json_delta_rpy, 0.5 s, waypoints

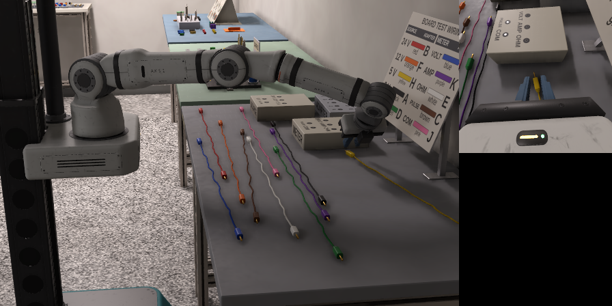R 746 -160 44, -4 72 -69, 100 6 1, 21. Base. Camera 218 -1826 590, 11 94 -32, 99 -12 -1

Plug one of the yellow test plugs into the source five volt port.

{"arm": {"position": {"x": 1.1, "y": 2.2, "z": -28.2}, "rotation": {"roll": 0.0, "pitch": 0.0, "yaw": -0.1}}}
